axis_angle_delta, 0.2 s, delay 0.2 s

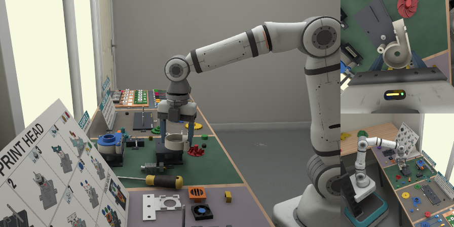R 430 -272 893, 0 0 -100, -74 68 0, 74. Camera 813 446 1244, -43 -85 -31, -90 44 1

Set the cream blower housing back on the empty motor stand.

position: -0.2 -6.0 0.0; rotation: -0.01 0.02 1.00 8.9; gripper: 6.9
